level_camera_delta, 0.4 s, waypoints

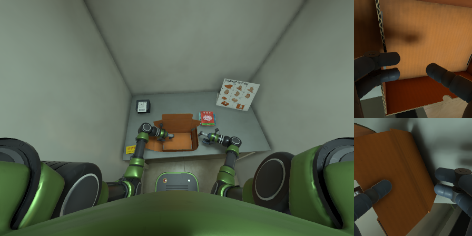R 184 864 322, -62 73 28, 65 68 -32, 55, tips 0 -37 134, 12 35 135, -12 35 135. L -75 894 324, 30 95 3, 95 -30 1, 32, tips 0 25 129, 12 -24 130, -12 -24 131. Base. Head 0 60. Camera 1744, 0 87 50, 100 0 0

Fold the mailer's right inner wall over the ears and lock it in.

R435508507531473502499t500500500i500500500m500500500 L500505497500500498502t500499500i500496503m500497501 B500499500
